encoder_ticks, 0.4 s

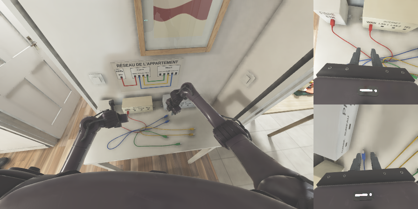R joints 49 9 -47 53 -74 -52 159, 581 -63 72, 13 5 -99, -78 -61 -13, 27. L joints -12 23 3 123 -54 -76 78, 449 263 145, 48 13 -87, 24 -97 0, 30. Torso joints 854. Base. Head 5 52. Camera 131 8 738, 61 5 -79, 9 -100 0
2609,2153,1518,2656,1201,1462,3857,27,1912,2305,2078,3444,1437,1187,2934,30,854,0,0,2048,2104,2640

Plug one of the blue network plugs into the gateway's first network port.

2628,2120,1520,2585,1235,1471,3835,27,1911,2305,2079,3444,1436,1188,2934,30,854,0,0,2048,2103,2640
